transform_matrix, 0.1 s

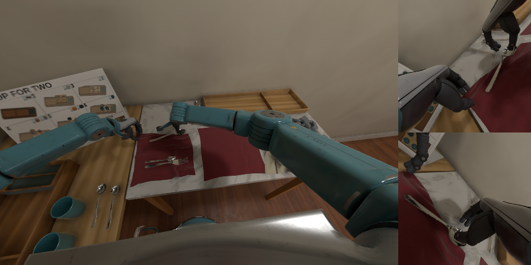R 569 48 878, 0 0 -100, 98 19 0, 25, tips 15 27 125, 21 67 126, 4 67 125. L 535 231 893, 0 -11 -99, -98 21 -3, 21, tips 15 -29 125, 21 -65 126, 4 -65 125. Base. Camera 127 -10 1402, 60 -8 -79, -13 -99 0
right matrix: -0.191 0.982 -0.002 0.569 0.982 0.191 -0.001 0.048 -0.001 -0.003 -1.000 0.878; gripper: 0.025; thumb: 0.015 0.027 0.125; index: 0.021 0.067 0.126; middle: 0.004 0.067 0.125
left matrix: -0.210 -0.978 0.005 0.535 -0.972 0.209 -0.105 0.231 0.102 -0.027 -0.994 0.893; gripper: 0.021; thumb: 0.015 -0.029 0.125; index: 0.021 -0.065 0.126; middle: 0.004 -0.065 0.125
base: 0.000 0.000 0.000

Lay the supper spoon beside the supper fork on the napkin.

right matrix: -0.184 0.983 -0.002 0.568 0.983 0.184 -0.001 0.045 0.000 -0.002 -1.000 0.870; thumb: 0.016 0.027 0.125
left middle: 0.004 -0.064 0.125
